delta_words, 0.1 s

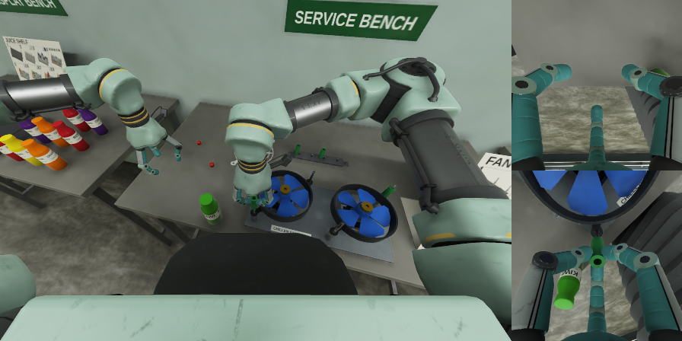R -5 424 233, 1 100 0, -7 0 -100, 14, tips 0 -14 145, 13 8 146, -13 8 145. L -294 408 361, 0 100 0, 97 0 26, 70, tips 0 43 146, 37 -21 146, -38 -21 147. Base. Head 0 52. Camera 583, 0 79 62, 100 0 0

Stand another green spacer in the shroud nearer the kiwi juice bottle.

R down 32 tipaway 0 close 14t500509495i486494492m513494493 L right 0t500500500i500500500m500500499 B500500500
